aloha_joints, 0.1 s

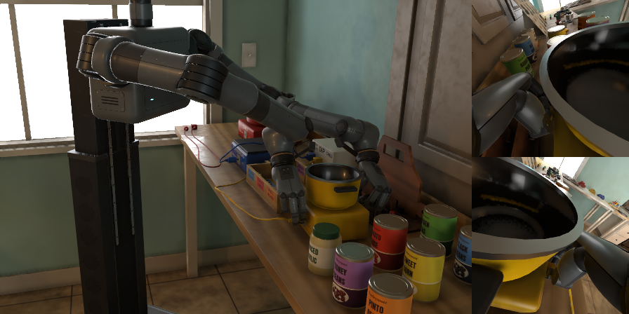R joints 85 24 -100 79 -120 86 -35, 539 -19 46, 14 6 -99, 47 -88 1, 13, tips 11 33 122, 25 61 124, 6 64 125, -14 43 56. L joints 46 27 -38 65 68 -56 2, 684 87 48, -22 -29 -93, -87 49 5, 0, tips 24 -44 81, 24 -48 124, 6 -44 75, -13 -40 67. Torso joints 708. Base. Camera 893 -1109 574, -42 85 -31, 90 44 1
[0.797, 0.478, -0.669, 1.133, 1.187, -0.971, 0.033, 0.00, 0.024, -0.044, 0.081, 0.024, -0.048, 0.124, 0.006, -0.044, 0.075, -0.013, -0.040, 0.067, 1.479, 0.411, -1.740, 1.382, -2.086, 1.503, -0.603, 0.13, 0.011, 0.033, 0.122, 0.025, 0.061, 0.124, 0.006, 0.064, 0.125, -0.014, 0.043, 0.056, 0.708, 0.000, 0.000, 0.000]

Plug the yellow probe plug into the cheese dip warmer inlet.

[0.785, 0.469, -0.676, 1.161, 1.201, -0.983, 0.041, 0.00, 0.024, -0.044, 0.080, 0.023, -0.030, 0.115, 0.006, -0.044, 0.076, -0.013, -0.040, 0.068, 1.460, 0.503, -1.710, 1.425, -2.075, 1.366, -0.692, 0.00, 0.026, 0.081, 0.091, 0.023, 0.035, 0.111, 0.006, 0.035, 0.108, -0.014, 0.043, 0.056, 0.708, 0.000, 0.000, 0.000]
